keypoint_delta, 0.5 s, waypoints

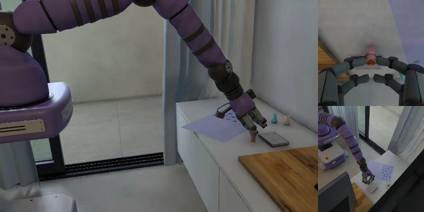R 310 415 919, 52 85 6, -16 3 99, 17, tips 18 -16 131, 18 17 131, -18 12 129, -18 -11 129. Camera 461, -2 32 95, 100 5 0

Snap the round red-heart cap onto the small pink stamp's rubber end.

R509501501489505513493504484t500504498i500495497m500500500r500500500
